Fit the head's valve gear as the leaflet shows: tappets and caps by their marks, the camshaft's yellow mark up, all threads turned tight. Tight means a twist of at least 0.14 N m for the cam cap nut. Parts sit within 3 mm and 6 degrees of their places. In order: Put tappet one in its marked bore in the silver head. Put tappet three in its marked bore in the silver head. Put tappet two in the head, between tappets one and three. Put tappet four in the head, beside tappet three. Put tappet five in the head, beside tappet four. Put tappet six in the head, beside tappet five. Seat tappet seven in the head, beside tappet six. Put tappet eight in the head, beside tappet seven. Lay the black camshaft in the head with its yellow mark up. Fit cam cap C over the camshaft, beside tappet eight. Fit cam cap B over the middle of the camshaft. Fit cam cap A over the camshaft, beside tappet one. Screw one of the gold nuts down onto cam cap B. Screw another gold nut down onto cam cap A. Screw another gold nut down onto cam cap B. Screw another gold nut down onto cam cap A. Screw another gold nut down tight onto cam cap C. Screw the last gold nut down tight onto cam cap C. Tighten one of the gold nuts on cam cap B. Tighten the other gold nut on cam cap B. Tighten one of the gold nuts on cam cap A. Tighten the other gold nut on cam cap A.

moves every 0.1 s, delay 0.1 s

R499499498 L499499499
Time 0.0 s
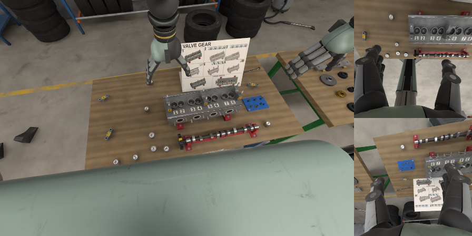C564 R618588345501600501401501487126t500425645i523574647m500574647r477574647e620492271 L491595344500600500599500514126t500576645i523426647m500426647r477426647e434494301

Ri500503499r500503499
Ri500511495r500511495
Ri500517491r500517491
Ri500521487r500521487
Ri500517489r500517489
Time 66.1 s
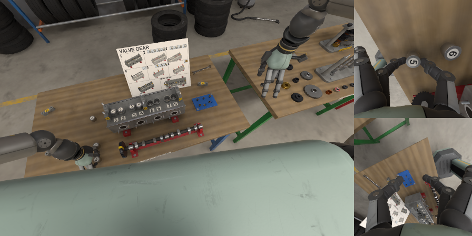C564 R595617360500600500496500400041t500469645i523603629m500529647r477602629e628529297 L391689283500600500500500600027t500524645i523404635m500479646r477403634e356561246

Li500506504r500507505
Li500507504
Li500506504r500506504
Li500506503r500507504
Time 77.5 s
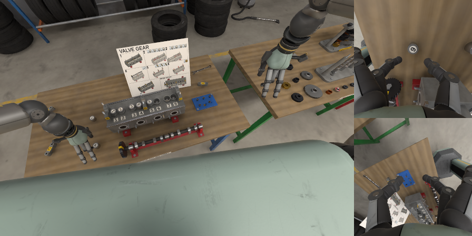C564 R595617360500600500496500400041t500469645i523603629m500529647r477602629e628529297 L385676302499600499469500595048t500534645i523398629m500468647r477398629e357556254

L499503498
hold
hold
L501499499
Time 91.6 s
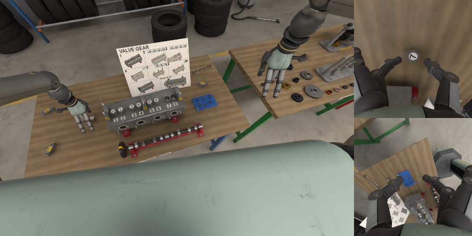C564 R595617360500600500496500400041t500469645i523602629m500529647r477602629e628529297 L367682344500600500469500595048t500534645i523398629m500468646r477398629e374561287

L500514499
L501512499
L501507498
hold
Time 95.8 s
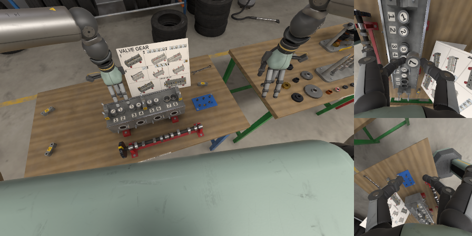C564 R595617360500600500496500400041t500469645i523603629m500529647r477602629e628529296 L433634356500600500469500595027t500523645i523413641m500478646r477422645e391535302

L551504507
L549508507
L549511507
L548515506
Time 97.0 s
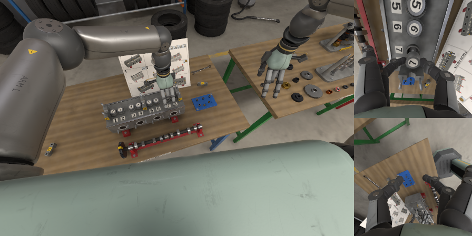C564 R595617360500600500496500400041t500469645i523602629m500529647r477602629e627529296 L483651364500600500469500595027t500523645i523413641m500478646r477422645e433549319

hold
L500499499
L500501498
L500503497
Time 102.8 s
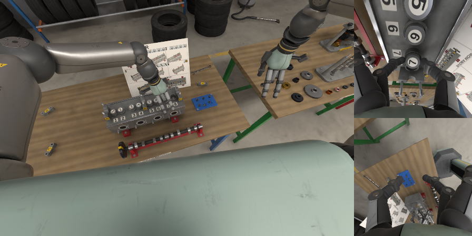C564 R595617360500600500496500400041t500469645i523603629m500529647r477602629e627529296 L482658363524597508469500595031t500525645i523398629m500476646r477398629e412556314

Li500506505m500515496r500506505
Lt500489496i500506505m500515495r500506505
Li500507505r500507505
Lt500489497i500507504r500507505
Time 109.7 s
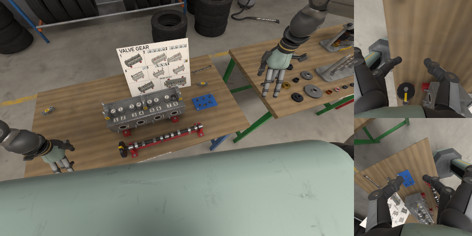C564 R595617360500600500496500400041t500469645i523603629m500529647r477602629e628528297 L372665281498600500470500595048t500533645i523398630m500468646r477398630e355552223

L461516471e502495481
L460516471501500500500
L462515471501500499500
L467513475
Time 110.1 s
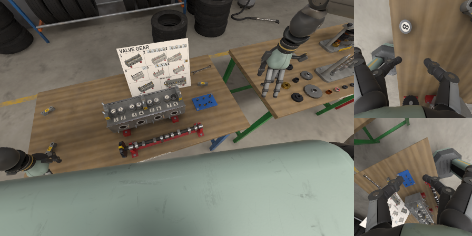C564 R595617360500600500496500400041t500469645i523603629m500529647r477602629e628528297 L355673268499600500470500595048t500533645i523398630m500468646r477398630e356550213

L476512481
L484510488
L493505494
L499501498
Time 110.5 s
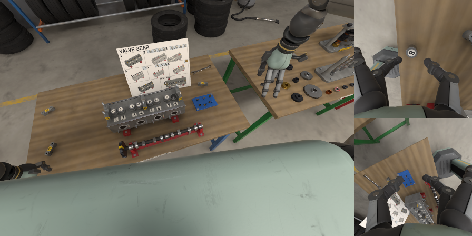C564 R595617361500600500496500400041t500469645i523603629m500529647r477602629e628528298 L343678260500600500470500595048t500533645i523398630m500468646r477398630e357550212

L501499499
hold
hold
hold
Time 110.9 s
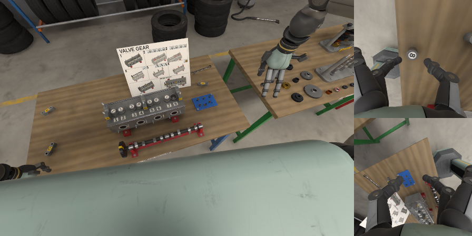C564 R595617360500600500496500400041t500469645i523602629m500529647r477602629e628528298 L343679260500600500470500595048t500533645i523398630m500468646r477398630e357550212

L502499500
hold
L502500500
hold
hold
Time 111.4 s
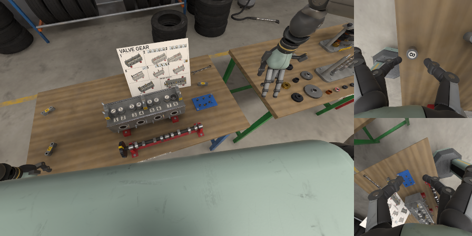C564 R595617361500600500496500400041t500469645i523603629m500529647r477602629e628528298 L343679260500600500470500595048t500533645i523398630m500468646r477398630e357550212

L500499499
L500502499
L501509498
L502514498
L502515498
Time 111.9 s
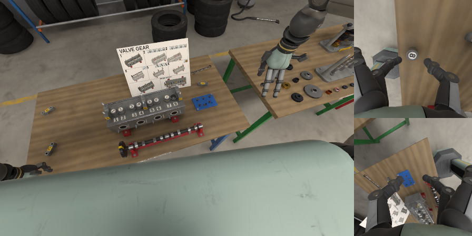C564 R595617361500600500496500400041t500469645i523603629m500529647r477602629e628528298 L343681260500600500470500595048t500533645i523398630m500468646r477398630e356550214

L501514498
L500512499
L500508499500500500500
hold
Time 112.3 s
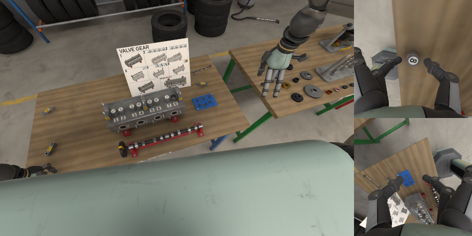C564 R595617360500600500496500400041t500469645i523603629m500529647r477602629e628528297 L344687259500600500470500595048t500533645i523398630m500468646r477398630e355552219

L501500499
Lt500499500m500501500
Lt500495500m500505500
L501499500t500492500m500508500
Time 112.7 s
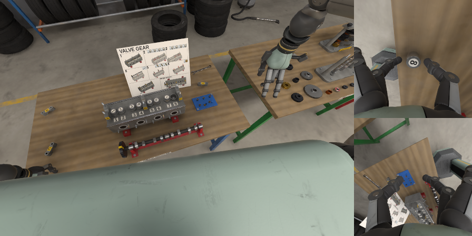C564 R595617360500600500496500400041t500469645i523603629m500529647r477602629e628528297 L344688259500600500470500595047t500533645i523398630m500468646r477398630e355552220

Lt500489500m500511500
Lt500499500m500502500
Lt500495499i500502502m500507499r500501501
Lt500491497i500506505m500513496r500504504
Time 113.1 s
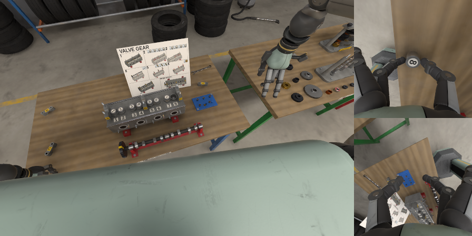C564 R595617360500600500496500400041t500469645i523602629m500529647r477602629e628528297 L344688259500600500470500595032t500526645i523398629m500476646r477398630e355552220

Lt500488497m500516495r500507505
Li500506505r500507506
Li500506505m500514495r500506505
Li500507505m500515495r500507505
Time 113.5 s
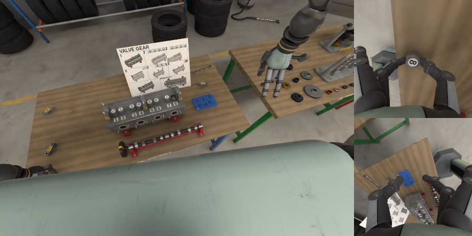C564 R595617360500600500496500400041t500469645i523603629m500529647r477602629e628528297 L344688259500600500470500595027t500523644i523404635m500479646r477404635e355552220

Li500507505
hold
L501498499i500504503r500505503
L503489501r500506504
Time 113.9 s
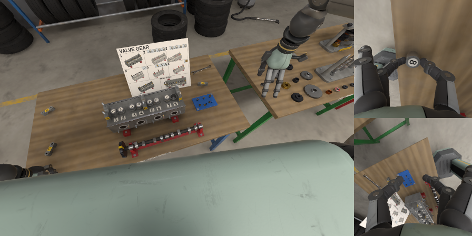C564 R595617360500600500496500400041t500469645i523603629m500529647r477602629e628528297 L344688259500600500470500595027t500524644i523411640m500479646r477411640e355552220

L507480504
L518477512i500499499r500504502
L530477520r500501500
L537479526
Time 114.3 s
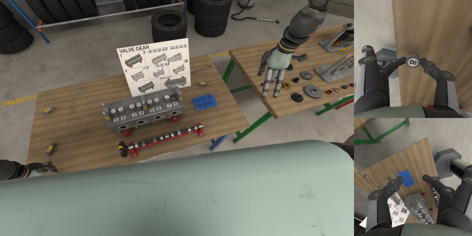C564 R595617361500600500496500400041t500469645i523602629m500529647r477602629e628528298 L349680263500600500470500595027t500524644i523413642m500479646r477417643e356551216

L539482527r500502501
L540483528
L541482528
L541482528
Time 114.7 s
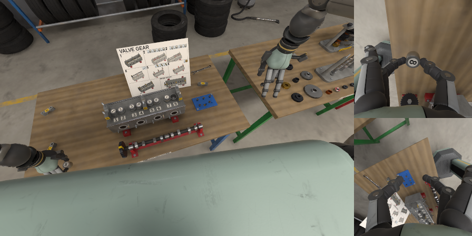C564 R595617360500600500496500400041t500469645i523603629m500529647r477602629e628528297 L366672276500600500470500595027t500524644i523415643m500479646r477418644e355551220

L540483528
L540483528
L540483528
L540483528
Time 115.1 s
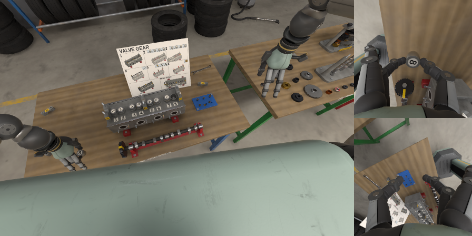C564 R595617360500600500496500400041t500469645i523603629m500529647r477602629e628528297 L383665288500600500469500595027t500524644i523415643m500479646r477419644e354552232

L540483527
L541482528e508500548
L540482528e511497550
L540483527e514495550
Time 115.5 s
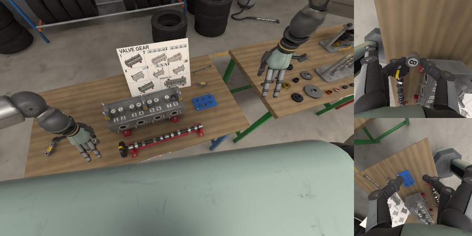C564 R595617360500600500496500400041t500469645i523603629m500529647r477602629e628529297 L401658301500600500469500595027t500524644i523415643m500479646r477419644e356554250

L540483527
L540482528
L540483528
Re499501502 L540483528e528487547
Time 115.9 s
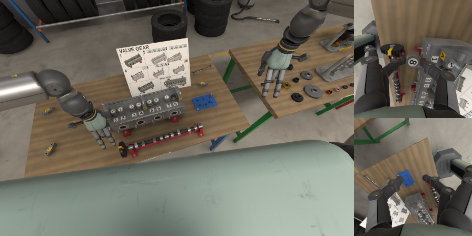C564 R595617360500600500496500400041t500469645i523603629m500529647r477602629e628528297 L418651314500600500469500595027t500523644i523415643m500479646r477419644e363552271

Re499502502 L539483527e531478546
L539482527e533481541
L539483527e534481537
L539483527e538479535
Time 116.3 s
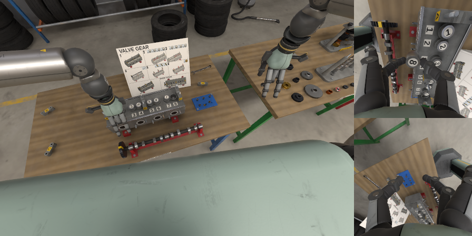C564 R595617360500600500496500400041t500469645i523602629m500529647r477602629e627529297 L436643326500600500469500595027t500523644i523415643m500479646r477419644e376544290

L539483528e540484532
L541487528e541486529
L540490528e546486527
L540494529e545492524
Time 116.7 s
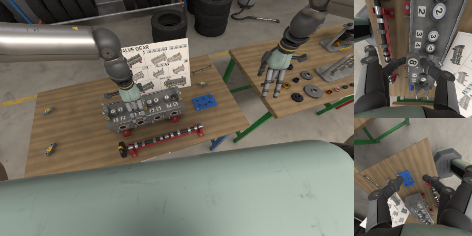C564 R595617360500600500496500400041t500469645i523603629m500529647r477602629e628529297 L453637339500600500469500595027t500523644i523415643m500479646r477419644e393537304

L541499529e546501522
L540505528e548508520
L541508529e551511518
L540510528e550511514
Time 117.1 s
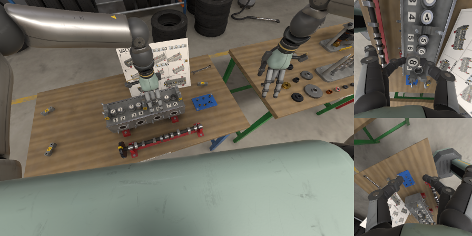C564 R595617360500600500496500400041t500469645i523603629m500529647r477602629e627529296 L471638353500600500469500595027t500523644i523415643m500479646r477419644e413536314

L539511527
L535514525
L530518520
L519520512
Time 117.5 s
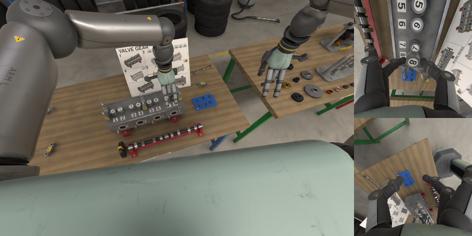C564 R595617360500600500496500400041t500469645i523603629m500529647r477602629e627529296 L487644364500600499469501595027t500523644i523415643m500479646r477419644e434541319

L507518505
L500510500
hold
hold
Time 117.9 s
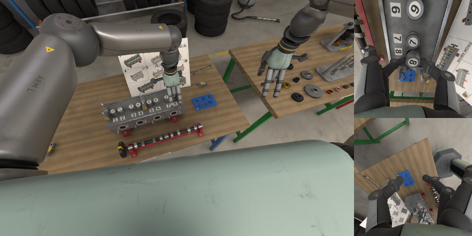C564 R595617360500600500496500400041t500469645i523603629m500529647r477602629e627529296 L491650367500600500469500595027t500523644i523415643m500479646r477419644e443547319

hold
hold
L499499499
L499500499
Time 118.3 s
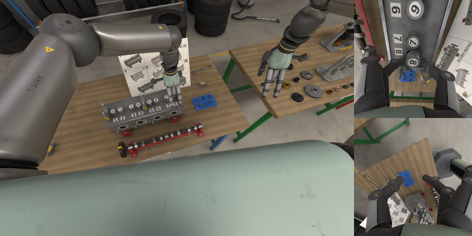C564 R595617360500600500496500400041t500469645i523603629m500529647r477602629e627529296 L491650367500600500469500595027t500523644i523415643m500479646r477419644e443547319

L501502498
L502503498
L503503499
L502503499
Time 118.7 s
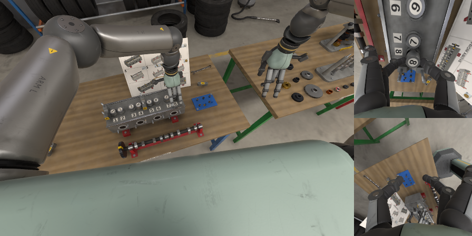C564 R595617360500600500496500400041t500469645i523602629m500529647r477602629e627529296 L492652367500600500469500595027t500523644i523415643m500479646r477419644e444548319

L501504498
L499504498
L499504499
L499504499
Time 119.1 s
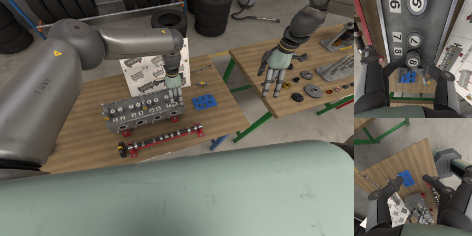C564 R595617360500600500496500400041t500469645i523603629m500529647r477602629e627529296 L493654367500600500469500595027t500523644i523415643m500479646r477419644e445549319

L499504498
L499504498
L499504498
L499505499
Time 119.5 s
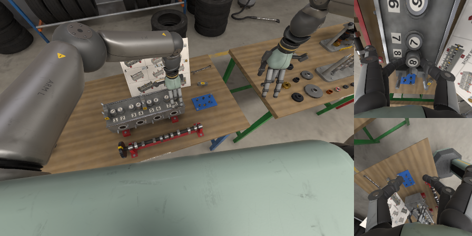C564 R595617360500600500496500400041t500469645i523602629m500529647r477602629e627529296 L493656367500600500469500595027t500523644i523415643m500479646r477419644e446551319

L499505499
L500503498t500495499i500498499m500508498
Lt500501500i500499500m500501500
Lm500499500
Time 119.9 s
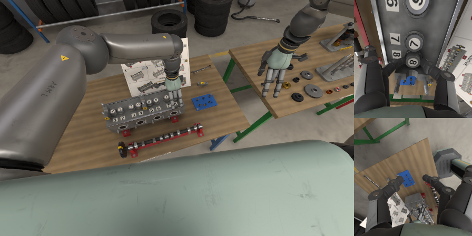C564 R595617360500600500496500400041t500469645i523602629m500529647r477602629e627529296 L493658367500600500469500595028t500524644i523415643m500478646r477419644e446553319

hold
Lt500501500i500501500m500499500
Li500499500m500499500r500499499
Lt500505500i500498499m500495500r500497499
Lt500504500m500496500
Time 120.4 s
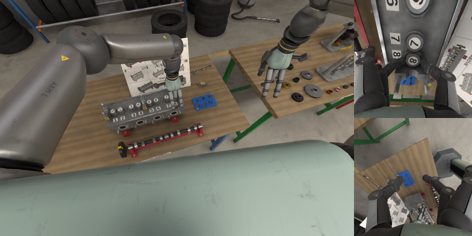C564 R595617360500600500496500400041t500469645i523602629m500529647r477602629e627529296 L493658367500600500470500595031t500526645i523416643m500476646r477419644e446553319

Li500494496r500493496
Lt500502500i500492494m500498500r500492495
Li500491493r500486490
Lt500501500i500493495r500488491
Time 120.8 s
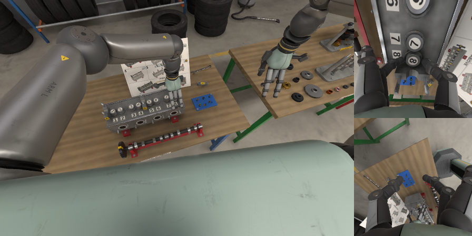C564 R595617360500600500496500400041t500469645i523603629m500529647r477602629e627529296 L493658367500600500469500595039t500529645i523411640m500473646r477413641e446553319

Li500487490r500491493
Li500489491r500493494
Li500493494
Li500496496
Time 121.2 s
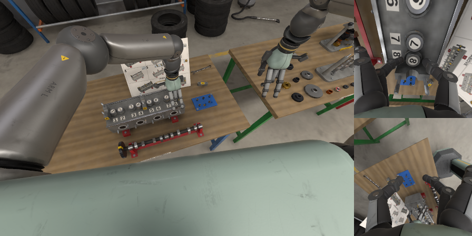C564 R595617360500600500496500400041t500469645i523603629m500529647r477602629e627529296 L493658367500600500469500595040t500530645i523402633m500472646r477401633e446553319

Li500497497
L497499498i500496496
Li500496496
hold
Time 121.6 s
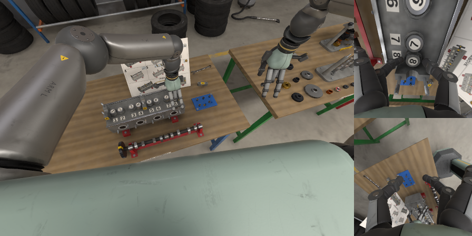C564 R595617360500600500496500400041t500469645i523603629m500529647r477602629e627529296 L492658367500600500469500595040t500530645i523400632m500472646r477398629e446553319

hold
L499491498
L499483498
L498476499
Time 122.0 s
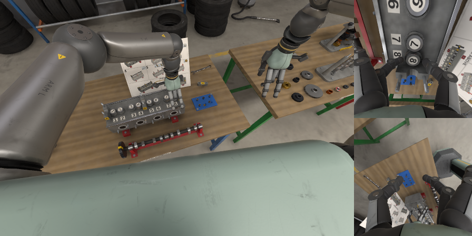C564 R595617360500600500496500400041t500469645i523603629m500529647r477602629e627529296 L493656367500600500470500595040t500530645i523401632m500472646r477398629e445552319

L498473498
L498472498
L499473499
L499476499
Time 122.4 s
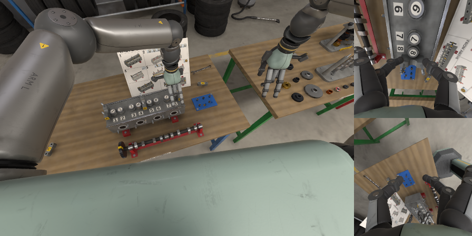C564 R595617360500600500496500400041t500469645i523603629m500529647r477602629e627529296 L492644367500600500470500595040t500530645i523401632m500472646r477398629e442545319

L499483498
L499491499
L499496499
hold
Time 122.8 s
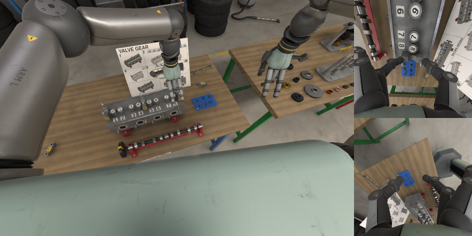C564 R595617360500600500496500400041t500469645i523603629m500529647r477602629e627529296 L492639367500600500469500595040t500530645i523401632m500472646r477398629e441541319

hold
Li500498498m500499501
Lt500507502i500501501m500493502r500504503
Lt500522505i500509507m500479504r500513510
Lt500537503i500517511m500469503r500521514
Lt500536499i500518510m500462498r500524513
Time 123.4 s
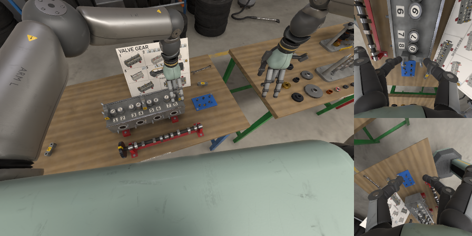C564 R595617360500600500496500400041t500469645i523602629m500529647r477602629e627529296 L492638367500600500469500595053t500536647i523403634m500465649r477402633e442540319

Lt500529496i500517508m500472496r500518509
hold
hold
hold
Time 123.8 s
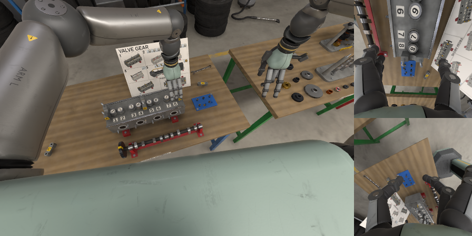C564 R595617360500600500496500400041t500469645i523603629m500529647r477602629e627529296 L492638367500600500469500595126t500572646i523424646m500428647r477425646e442540319

L495502489t500500499i500503501m500501500r500502500
L491506479t500496499i500506500m500505500r500506500
L487509470t500492499i500509500m500509500r500508500
L485511466t500490500i500511500m500510500r500510500
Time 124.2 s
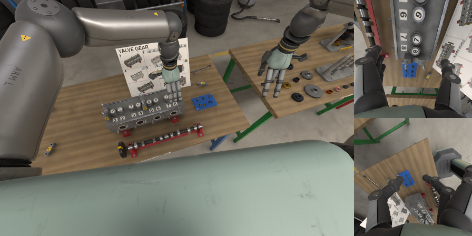C564 R595617360500600500496500400041t500469645i523602629m500529647r477602629e627529296 L491640363500600500469500595126t500573645i523428647m500428647r477428647e437541319

L484512464t500490500i500511500m500511500r500510500
L484513463t500492500i500511500m500511500r500511500
L485512464t500493500i500511500m500511500r500511500
L485512464t500494500i500511500m500511500r500511500
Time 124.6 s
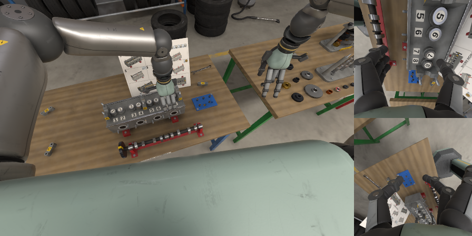C564 R595617360500600500496500400041t500469645i523602629m500529647r477602629e627529296 L485645348500600501469500595103t500562646i523441647m500441647r477441647e424543318

L484513463t500494500i500511500m500511500r500511500
L484513464t500493499i500512500m500511500r500511500
L484513464t500492499i500511500m500511500r500511500
L484513464499500500500t500491499i500505500m500504500r500505500
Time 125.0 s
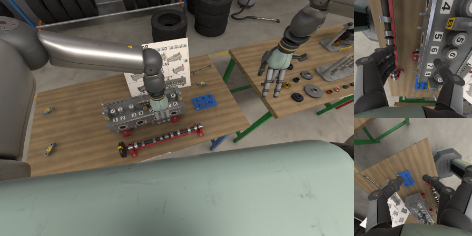C564 R595617360500600500496500400041t500469645i523603629m500529647r477602629e627529296 L478651333500600501469499595083t500555646i523454647m500454647r477454647e415547315

L485514465t500491500i500504500m500504500r500505500
L485517465t500490500
L486520468t500501500m500501500r500501500
L487522471t500497500i500504500m500504500r500504500e492515495
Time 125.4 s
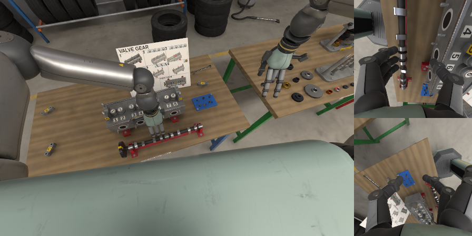C564 R595617360500600500496500400041t500469645i523603629m500529647r477602629e627529297 L472658318500600500469500595068t500546645i523461647m500460647r477461647e407552313

L491521478i500501500m500501500r500501500e496512497
L494517486t500495500e499513497
L497509493t500495500e498508498
Lt500498500i500501500m500501500r500501500
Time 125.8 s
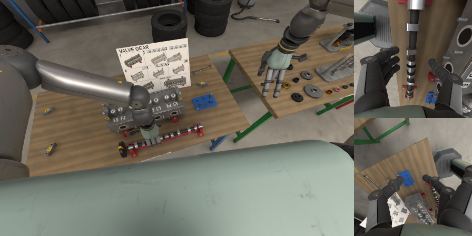C564 R595617360500600500496500400041t500469645i523602629m500529647r477602629e627529297 L468667309500600500469500595064t500544645i523463647m500462647r477463647e405559311

Lt500494499i500503499m500504499r500503499
Lt500498500i500499500m500500499r500499500
Li500499500m500499500r500499500
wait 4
L499500500
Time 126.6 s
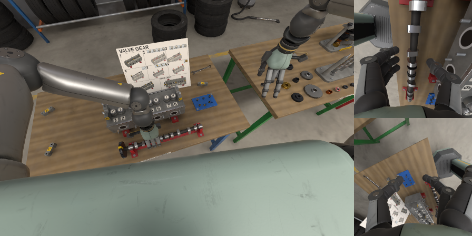C564 R595617360500600500496500400041t500469645i523603629m500529647r477602629e627529297 L468668308500600500469500595060t500540645i523463646m500462647r477463647e405560311

hold
hold
hold
L500508499498499499500t500497500i500503500m500503500r500503500
L500518499496499499500t500492499i500504500m500504500r500504500
